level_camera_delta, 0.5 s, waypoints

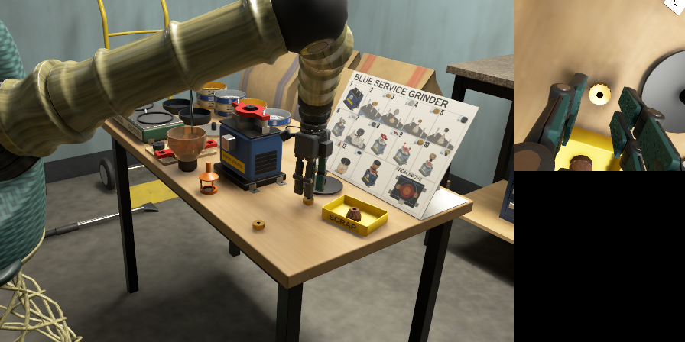R 145 558 1143, 0 100 0, 64 0 77, 38. Base. Camera 611, 1 41 91, 100 -2 0

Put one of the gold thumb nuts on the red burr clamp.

R501528501 B500500500
